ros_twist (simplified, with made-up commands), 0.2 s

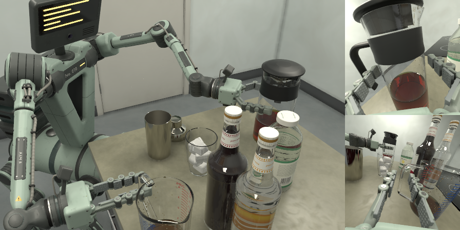R 616 -487 1017, 73 68 0, 68 -73 0, 33. L 867 -79 1056, 100 -7 0, -7 -100 0, 116. Camera 859 -939 1529, -29 79 -54, 94 34 -1

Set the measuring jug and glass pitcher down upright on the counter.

right_twist: {linear: {x: -0.079, y: -0.072, z: 0.000}, angular: {x: 0.00, y: 0.00, z: 0.00}}
right_gripper: {position: 0.033}
left_twist: {linear: {x: -0.166, y: 0.011, z: -0.002}, angular: {x: 0.00, y: 0.00, z: 0.00}}
left_gripper: {position: 0.116}
